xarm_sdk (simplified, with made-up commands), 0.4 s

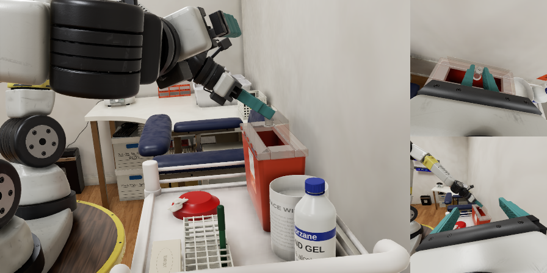R 464 -220 1305, 32 94 -7, 90 -29 33, 110. L 638 173 1115, 80 0 -60, 0 -100 0, 23. Camera 449 -827 1341, 4 96 -27, 100 -6 -7
right.set_servo_cartesian([464.3, -220.1, 1305.5, 101.8, -70.4, 149.9])
right.set_gripper_position(850)
left.set_servo_cartesian([638.3, 173.0, 1114.6, -179.8, -53.0, -0.1])
left.set_gripper_position(180)

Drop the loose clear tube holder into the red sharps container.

right.set_servo_cartesian([464.3, -220.1, 1305.5, 101.8, -70.3, 149.9])
left.set_servo_cartesian([638.0, 172.9, 1083.8, -179.8, -53.0, -0.1])
left.set_gripper_position(327)
